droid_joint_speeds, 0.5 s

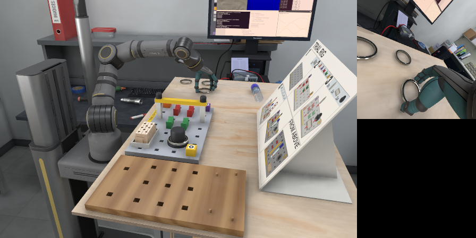R joints 73 -46 68 103 71 71 -51, 417 245 12, 1 1 -100, 76 65 1, 59, tips 13 3 104, 18 74 105, 3 76 105. Torso joints 510. Base. Camera 578 -894 438, -21 87 -44, 97 23 -1

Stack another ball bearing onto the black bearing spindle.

[0.00, 0.00, 0.00, -0.01, -0.01, 0.00, 0.00, 0.35, 0.000, 0.000, 0.000, -0.002, 0.003, 0.000, 0.000, -0.001, 0.002, 0.000, 0.000, 0.000, 0.000]
